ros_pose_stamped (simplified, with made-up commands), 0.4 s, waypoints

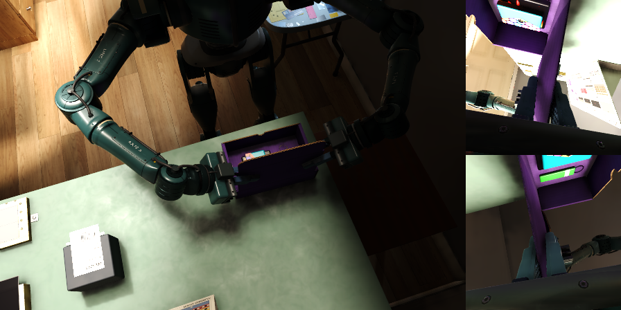R 546 -70 467, -1 87 -50, -100 -1 1, 9. L 547 65 467, -2 -87 -50, 100 -3 0, 18. Base. Camera 818 -151 1259, -39 6 -92, 27 96 -6
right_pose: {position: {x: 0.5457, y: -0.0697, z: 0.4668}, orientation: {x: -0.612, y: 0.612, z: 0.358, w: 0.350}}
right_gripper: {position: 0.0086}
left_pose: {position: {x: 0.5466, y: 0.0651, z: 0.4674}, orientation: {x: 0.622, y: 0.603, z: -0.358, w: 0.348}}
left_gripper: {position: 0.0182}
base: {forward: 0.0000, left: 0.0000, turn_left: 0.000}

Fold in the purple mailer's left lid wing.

right_pose: {position: {x: 0.5450, y: -0.0684, z: 0.4668}, orientation: {x: -0.614, y: 0.611, z: 0.358, w: 0.349}}
right_gripper: {position: 0.0000}
left_pose: {position: {x: 0.5484, y: 0.0567, z: 0.4684}, orientation: {x: 0.620, y: 0.604, z: -0.357, w: 0.350}}
left_gripper: {position: 0.0002}
